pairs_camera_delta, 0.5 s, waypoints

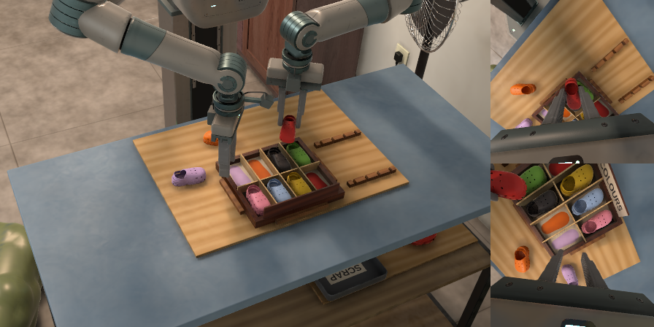R -43 1 1537, -4 74 67, -21 65 -73, 46. L 111 -107 1613, -4 73 68, 99 13 -8, 33. Base. Camera 1118, 4 -74 -68

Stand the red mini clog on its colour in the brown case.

R: position x=-103 y=-1 z=+12 rotation rx=+1.3 ry=-22.7 rz=-20.2 | L: position x=+58 y=+76 z=-72 rotation rx=+0.8 ry=-22.2 rz=-21.0 grip=-5 | base forward=+0 left=+0 turn_left=+0.0
